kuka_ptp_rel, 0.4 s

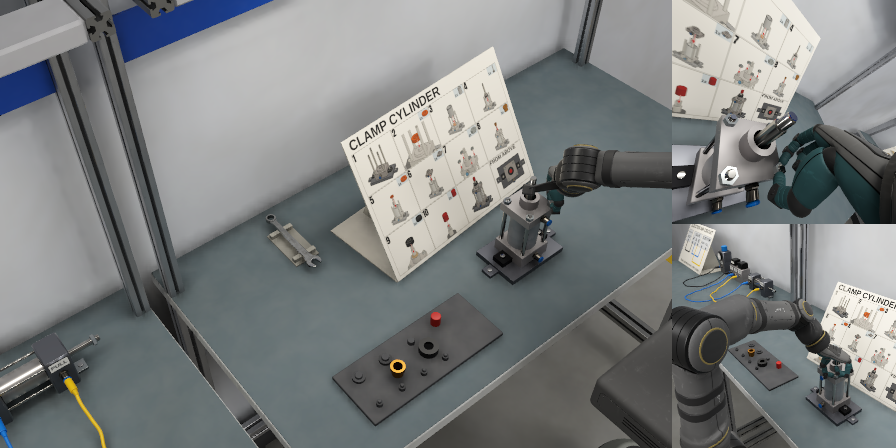R joints -9 -6 12 118 -39 58 85, 429 50 138, 0 1 -100, 70 -71 -1, 4, tips 13 27 91, 17 48 92, 6 38 60. Torso joints 511. Base. Camera -191 990 1220, 56 -40 -72, -61 -79 -3

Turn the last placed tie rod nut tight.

GRIP(7.1)
SET_thumb({thumb_x 0.6, thumb_y -8.3, thumb_z 1.8})
SET_index({index_x -2.0, index_y 9.3, index_z 2.3})
